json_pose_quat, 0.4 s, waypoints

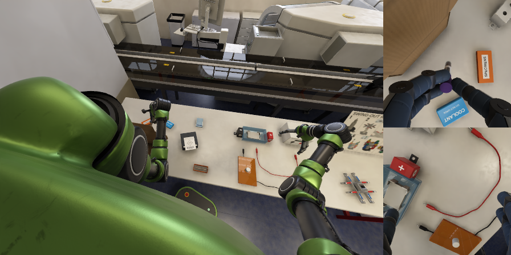R 696 -316 211, 0 0 -100, -54 -84 0, 126, tips 0 -75 146, 12 74 147, -12 74 147. L 388 537 189, -30 27 -92, 55 83 6, 4, tips 0 13 144, 12 -5 145, -12 -11 147. Base. Camera 94 35 931, 45 27 -85, 52 -86 0
{"right": {"position": [0.696, -0.316, 0.211], "rotation": [0.001, 0.960, -0.280, -0.001], "gripper": 0.126, "thumb": [0.000, -0.075, 0.146], "index": [0.012, 0.074, 0.147], "middle": [-0.012, 0.074, 0.147]}, "left": {"position": [0.388, 0.537, 0.189], "rotation": [0.184, -0.275, -0.940, -0.087], "gripper": 0.004, "thumb": [0.000, 0.013, 0.144], "index": [0.012, -0.005, 0.145], "middle": [-0.012, -0.011, 0.147]}, "base": [0.000, 0.000, 0.000]}

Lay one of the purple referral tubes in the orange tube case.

{"left": {"position": [0.417, 0.371, 0.189], "rotation": [0.293, -0.400, -0.857, -0.138], "gripper": 0.000, "thumb": [0.000, 0.005, 0.141], "index": [0.012, -0.001, 0.144], "middle": [-0.012, 0.000, 0.142]}}
